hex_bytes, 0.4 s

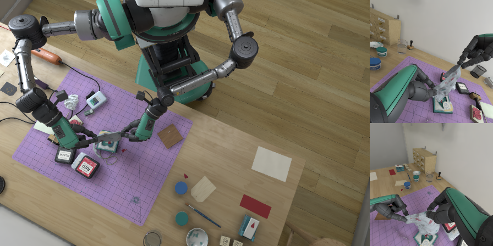R -316 827 177, 49 87 11, 22 0 -98, 0, tips 13 40 125, 17 53 126, 7 45 63, -10 43 56, -22 42 51. L -233 909 209, -83 55 -6, -7 0 100, 0, tips 14 -37 126, 17 -49 125, 6 -45 63, -10 -43 56, -22 -42 51. Camera 1046, 0 96 27, 100 0 0

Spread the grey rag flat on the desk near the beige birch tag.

B8F7D4956800800800FFF8008008008008008008008008008008008008008008006718B34A1800800800FFF800800800800800800800800800800800800800800800
